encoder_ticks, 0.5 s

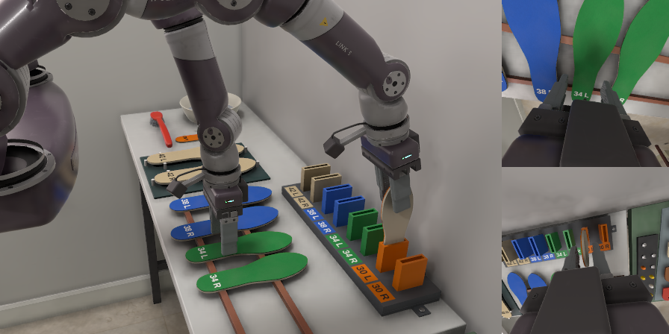R joints 1 52 25 51 0 37 0, 642 -199 172, 25 -1 -97, -1 -100 0, 28. L joints -35 48 37 77 0 17 35, 387 -37 45, 0 0 -100, -1 -100 0, 64. Torso joints 807. Base. Camera 169 -790 598, 30 84 -46, 94 -34 0
2057,2640,2336,2624,2045,2471,2049,28,1652,2589,2472,2929,2045,2247,2441,64,807,0,0,2048

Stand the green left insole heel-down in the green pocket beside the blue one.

2057,2583,2344,2661,2044,2483,2050,28,1652,2621,2474,2908,2044,2234,2447,64,807,0,0,2048
